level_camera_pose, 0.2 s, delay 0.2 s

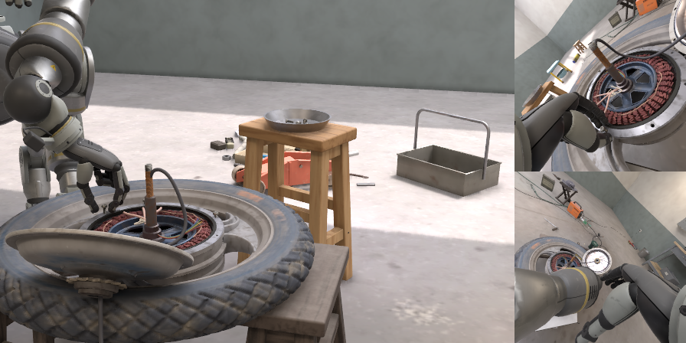R -390 67 1109, 0 100 0, 49 0 -87, 81, tips 13 -10 103, 18 89 104, 3 90 105, -11 90 102, -24 88 86. L -248 383 990, 0 100 0, -97 0 -24, 14, tips 13 -26 104, 20 -52 105, 6 -53 105, -8 -35 52, -18 -34 47. Camera 713, 0 31 95, 100 0 0
R402517527500600500549500413081t500500500i500500500m500500500r500500500l500500500 L438596497500600500403500476014t500500500i500500500m500500500r500500500l500500500

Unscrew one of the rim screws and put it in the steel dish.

L438596498500600500400500499014m500501501r500500501l500500501
